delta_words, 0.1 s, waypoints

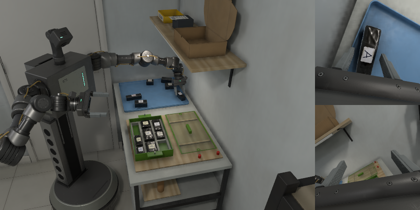R -243 634 974, 99 7 7, 5 27 -96, 110. L 182 1055 1792, 12 96 -26, -91 0 -42, 63. Base. Camera 1919, 0 55 84, 100 0 0

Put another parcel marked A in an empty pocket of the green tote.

R right 0 L right 0 ccw 1 close 31 B500500501
